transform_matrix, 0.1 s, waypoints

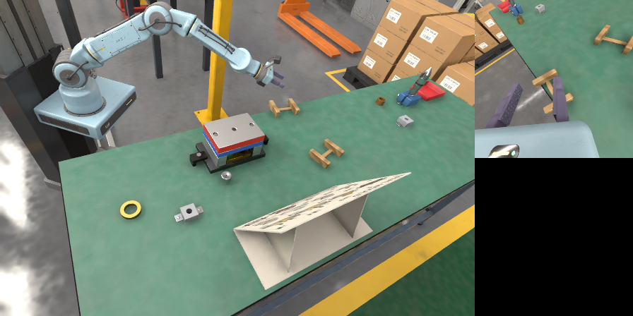R 856 223 153, 91 18 -38, 19 -98 -1, 53. Camera 855 -786 765, -8 66 -74, 96 26 13
matrix: 0.372 0.195 0.908 0.856 0.069 -0.981 0.182 0.223 0.926 -0.005 -0.378 0.153; gripper: 0.053

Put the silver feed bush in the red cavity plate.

matrix: 0.372 0.194 0.908 0.856 0.067 -0.981 0.182 0.224 0.926 -0.007 -0.378 0.133; gripper: 0.013
